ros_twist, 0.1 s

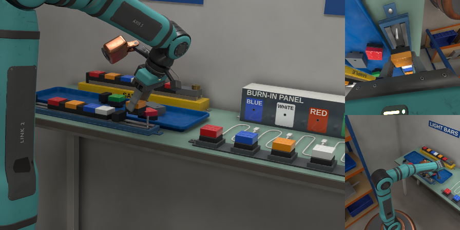R 615 -2 75, 2 47 -88, -100 5 0, 45. Camera -712 -676 453, 89 37 -26, 40 -92 5

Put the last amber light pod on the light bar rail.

twist: {linear: {x: 0.002, y: 0.005, z: -0.078}, angular: {x: 0.00, y: 0.00, z: 0.00}}
gripper: {position: 0.035}
